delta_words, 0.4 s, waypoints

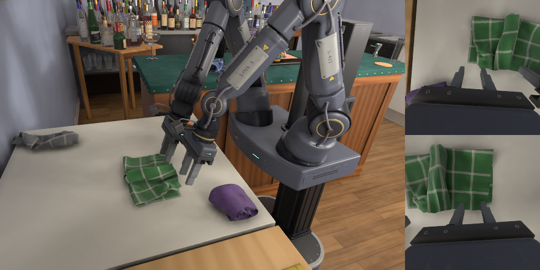R -102 491 729, -31 94 -14, -41 0 91, 38. L -24 464 587, -31 94 -14, -41 0 91, 38. Base. Camera 1301, 2 49 87, 100 -4 0

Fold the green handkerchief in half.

R down 13 tipaway 0 L away 1
